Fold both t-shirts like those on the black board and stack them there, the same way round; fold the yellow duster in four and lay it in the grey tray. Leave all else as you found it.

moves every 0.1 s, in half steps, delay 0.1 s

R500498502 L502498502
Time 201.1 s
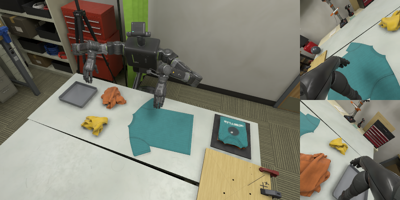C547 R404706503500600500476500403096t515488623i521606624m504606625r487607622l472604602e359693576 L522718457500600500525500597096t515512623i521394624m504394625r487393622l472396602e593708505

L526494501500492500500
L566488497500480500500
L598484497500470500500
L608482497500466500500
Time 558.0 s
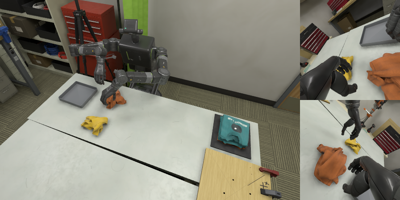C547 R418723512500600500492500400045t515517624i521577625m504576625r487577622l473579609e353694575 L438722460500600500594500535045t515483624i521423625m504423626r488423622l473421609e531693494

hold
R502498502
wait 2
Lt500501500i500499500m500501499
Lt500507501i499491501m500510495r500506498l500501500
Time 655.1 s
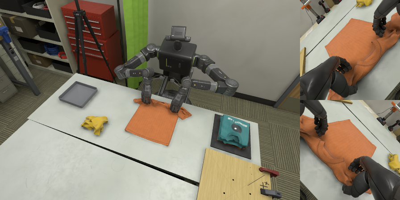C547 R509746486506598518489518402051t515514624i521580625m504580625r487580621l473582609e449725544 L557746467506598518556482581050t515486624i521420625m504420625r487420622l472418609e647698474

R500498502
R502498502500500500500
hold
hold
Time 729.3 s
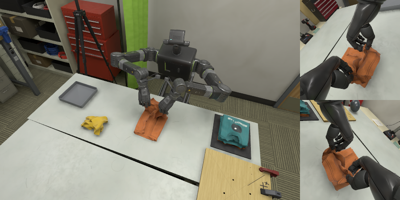C547 R506719452510597522511521403000t517544621i521561625m504558625r487553622l472555609e448681524 L534719439510597522580479556000t516454621i520441626m505446624r488449621l472447609e624690451

R498500498502500500500 L498500496502500500500
R493508484508500496500 L493508482508500496500
R486516467514500495500 L486516467514500495500
R480522457516500493500 L480522459516500493500
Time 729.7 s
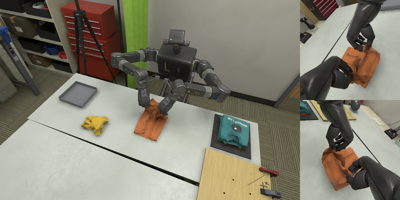C547 R505721450511596525512524404000t517544621i521561625m504558625r487553622l472555609e449681523 L533720437511596525580476555000t516454621i520441626m505446624r488449621l472447609e623690451

R480522457516500493500 L480522457516500493500
R480520459516500493500 L480520459516498493500
R482520461516500493500 L482520461514498493500
R484522465510500494500 L484524467510500494500
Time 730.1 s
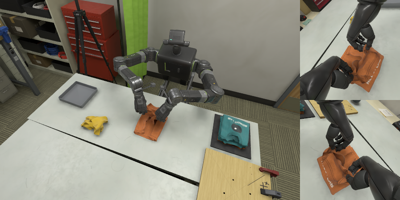C547 R501725441516592536513535407000t517544621i521561625m504558625r487553622l472555609e454685517 L529725429516592537578466552000t516454621i520441626m505446624r488449621l472447609e613692450

R485526471506500496500 L487526471508500496500
R487526475506500498500 L487526475506500496500
R489526475506500498500 L489526475504500498500
R489528475506500498500 L487528475504500498500
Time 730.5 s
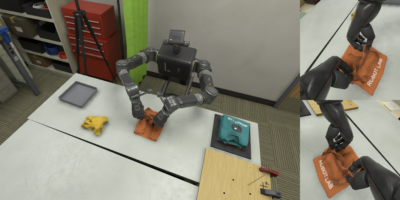C547 R498730435519589542514540409000t517544621i521561625m504558625r487553622l472555609e459689511 L526730423519589542577460550000t516454621i520441626m505446624r488449621l472447609e605694450

R489526475504500498500 L489526475504500498500
R491524480504502498500 L491522480504500496500
R493518486504502498500 L493518486504500498500
R495518488504500498500 L495518488504500498500
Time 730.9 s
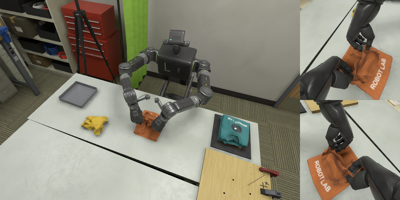C547 R496736430520587545515543411000t517544621i521561625m504558625r487553622l472555609e465692507 L524736418520587545576457548000t516454621i520441626m505446624r488449621l472447609e597696451

R495518488504500498500 L495518488504500498500
R495520488504500498500 L495520488504500498500
R494516492 L494516492
R498508496502500500500 L498508496502500498500
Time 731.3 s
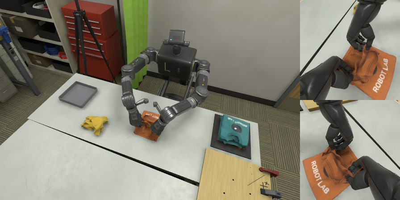C547 R495740428522585548515545412000t517544621i521561625m504558625r487553622l472555609e470694504 L522740415521585548576455547000t516454621i520441626m505446624r488449621l472447609e591697453

hold
hold
hold
hold
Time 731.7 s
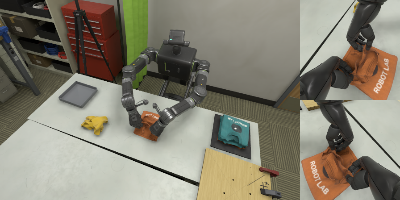C547 R495741427522585548515546413000t517544621i521561625m504558625r487553622l472555609e472695502 L522740415522585549576454546000t516454621i520441626m505446624r488449621l472447609e588697453

hold
R500498504 L502498504
hold
hold
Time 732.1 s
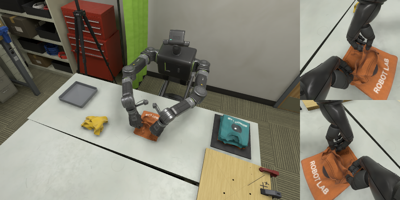C547 R495741427522585548515546413000t517544621i521561625m504558625r487553622l472555609e472695503 L522741415522585549576454546000t516454621i520441626m505446624r488449621l472447609e588697453

L502498504
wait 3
Rt501515493i500486495m500494497r500503500l500502501 Lt502485493i500515494m500503499r500497501l500498501
Rt499499499i500496498m500502499r500508500l499508501 L500496504498500502500t500502499i501504497m500494500r500492501l499492501
R502496502498500500500t498484503i500506500m500510500r500512500l500511500 Lt499518503i501493499m500488501r500488500l500486500
Rt498481503i500509500m500511500r500514500l500513499 Lt499522504i500490500m500487501r500484500l501485499
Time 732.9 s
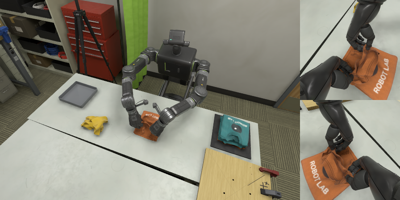C547 R495741427522585548515546413002t517542621i521560625m504559624r487558622l472560610e472695503 L522740415521585548576455547000t516455621i521440625m504443624r488444622l471442610e589697453

Rt498480503i500511501m500509501r500509500l501510499 L500498502t499521503i500489501m500489501r500489499
Rt499491501i500505500r500505500 Lt500509501i500495500m500495500r500493500l501494500
R502498502498500502500t500498500i500501500r500502500 L500498502498500500500t500502500
Ll500499500
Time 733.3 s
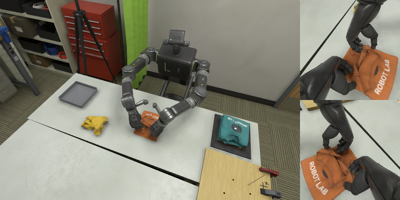C547 R495740427522585548515545412032t515523624i521570625m504569625r487569622l473571609e471695503 L522741415521585548576455547031t515477624i521430625m504431625r487431622l473429609e589698453

R502498502 L500496502
R500498500494500502500 L500498500494500504500
R498498498488500505500e486494509 L498498500488500505500
R498498498484500507500 L500498498484500507500
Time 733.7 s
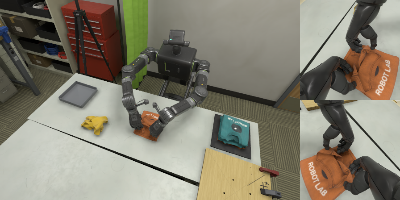C547 R495741426520587545515543411030t515524624i521570625m504570625r487570622l473572609e471695503 L521741414520587545577457548030t515476624i521430625m504431625r487430622l473428609e590697453

R498494498484500507500 L498496498484500507500e528498493
R498496498484500507500 L500498496484500507500
R498498496484500507500 L498498496484500507500
R498498496484500507500 L498496498484500507500
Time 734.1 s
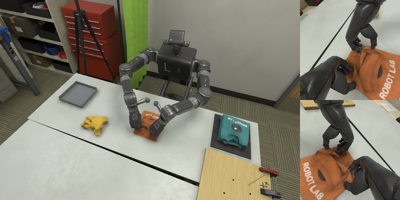C547 R494741425515592535513534407030t515524624i521570625m504570625r487570622l473572609e465693506 L521741413516592535578466552030t515476624i521430625m504431625r487430622l473428609e597698451

R498498498484500505500 L498498498484500507500
R496498498484500505500 L498498498484500507500
R498498498484500507500 L498498496486500507500
R496500494484500507500 L498498494486500507500
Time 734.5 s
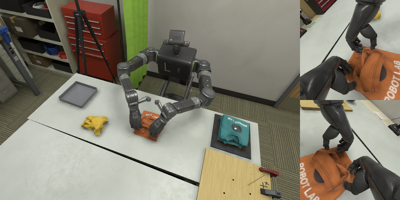C547 R493741423511596525511524404030t515524624i521570625m504570625r487570622l473572609e461693509 L520741412511596525580476555030t515476624i521430625m504431625r487430622l473428609e602698450

R498498492484500507500 L496500492484500507500
R496500492486500505500e494498506 L496500492484500507500
R496500492486500505500 L496500492486500507500
R494500490486500507500 L496500490486500505500
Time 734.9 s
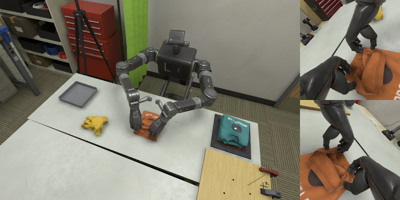C547 R492741421507599515511514402030t515524624i521570625m504570625r487570622l473572609e458693511 L519741409507599515581486557030t515476624i521430625m504431625r487430622l473428609e606699450

R496500490484500507500 L494502492486500505500
R494500490484500507500 L496502490484500507500
R494500492484500505500 L496500492484500507500
R496500492486500505500 L496500490486500507500
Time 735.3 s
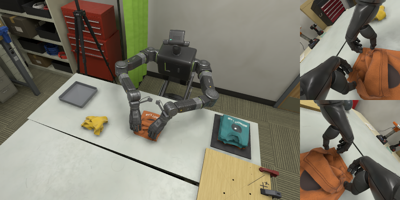C547 R491742418502600504510504401030t515524624i521570625m504570625r487570622l473572609e457693513 L518742406502600505581496558030t515476624i521430625m504431625r487430622l473428609e608700450

R496500492486500505500 L494498492486500505500
R495500488490500506500 L495500488490500506500
R493500488494500504500 L495498488492500504500
R495498486496500502500 L495498486
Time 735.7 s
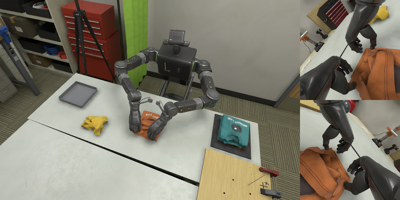C547 R490742415498600496510497401030t515524624i521570625m504570625r487570622l473572609e455694514 L516742404498600496581503558030t515476624i521430625m504431625r487430622l473428609e610701450

R493498486496500502500 L495498486496500502500
R495498486496500502500 L493498486496500502500
R495498486496500502500 L493498486496500502500
R495498486496500502500 L493498486496500502500e484496501
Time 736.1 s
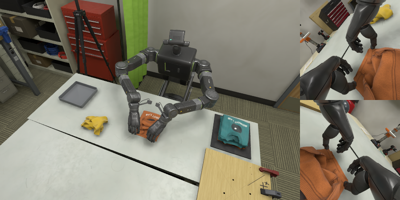C547 R488743412497600494510494401030t515524624i521570625m504570625r487570622l473572609e457694513 L515742400497600494581506558030t515476624i521430625m504431625r487430622l473428609e608702450

R493498486494500502500 L495500486496500502500
R493498486 L495498486496500502500
R495496486496500502500 L495498488496500502500
R496486490 L494486492
